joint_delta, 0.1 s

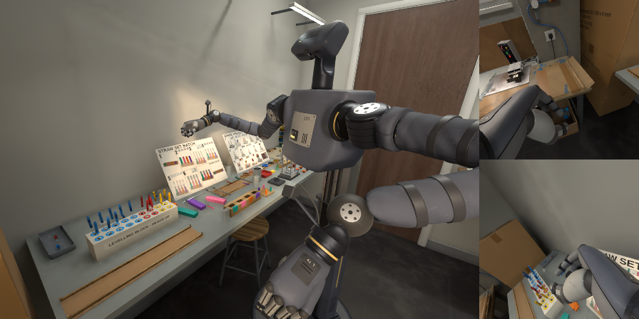R joints -29 55 49 104 104 -51 32, 459 -482 363, 45 78 -43, 87 -50 0, 5, tips 15 32 125, 15 61 125, 7 43 74, -10 40 66, -21 39 59. L joints 64 94 -88 125 38 -38 97, 459 383 221, 21 -36 -91, -86 -51 0, 5, tips 15 -32 124, 15 -62 126, 6 -43 74, -10 -40 66, -21 -39 59. Torso joints 802. Base. Camera 622 648 603, -36 -88 -32, -93 37 1

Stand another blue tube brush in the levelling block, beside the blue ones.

R506507488493500505500501t500500500i500500500m500500500r500500500l500500500 L500489502490506496495501t500500500i500500500m500500500r500500500l500500500 B512500501
